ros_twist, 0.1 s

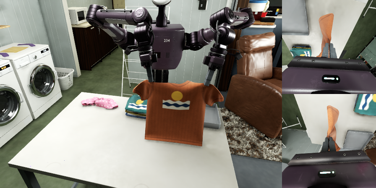R 515 -61 1136, 25 18 -95, -97 10 -23, 2. L 546 192 1137, 21 -24 -95, 97 -10 24, 3. Base. Camera 1294 -60 1513, -86 -5 -51, -5 100 -1

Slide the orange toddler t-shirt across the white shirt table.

right_twist: {linear: {x: -0.001, y: -0.013, z: 0.068}, angular: {x: 0.01, y: -0.09, z: 0.07}}
right_gripper: {position: 0.003}
left_twist: {linear: {x: -0.008, y: -0.022, z: 0.064}, angular: {x: 0.00, y: -0.05, z: 0.05}}
left_gripper: {position: 0.004}
cmd_vel: {linear: {x: 0.000, y: 0.000}, angular: {z: 0.00}}
